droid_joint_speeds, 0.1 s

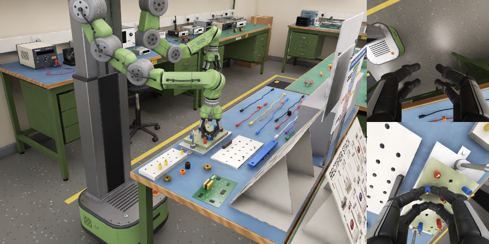R joints -22 23 24 48 143 117 -47, 563 7 848, -1 4 -100, -87 -49 -1, 5, tips 18 -11 145, 18 11 145, -18 5 143, -18 -5 143. L joints 70 -12 58 67 121 147 -60, 220 580 920, 0 0 -100, 36 93 0, 30, tips 18 23 146, 18 -23 147, -18 -23 147, -18 23 147. Torso joints 761. Base. Camera 1146 -1034 1472, -52 74 -43, 81 58 3

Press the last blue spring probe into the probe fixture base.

[0.00, -0.03, 0.04, 0.02, -0.03, 0.05, -0.03, 1.00, -0.010, -0.121, 0.060, 0.000, 0.170, 0.100, 0.000, 0.140, 0.090, 0.000, -0.140, 0.090, 0.00, -0.01, 0.01, 0.00, 0.00, 0.00, 0.00, 0.76, 0.000, 0.000, 0.000, 0.000, 0.000, 0.000, 0.000, 0.000, 0.000, 0.000, 0.000, 0.000, 0.000, 0.000, 0.000, 0.00]
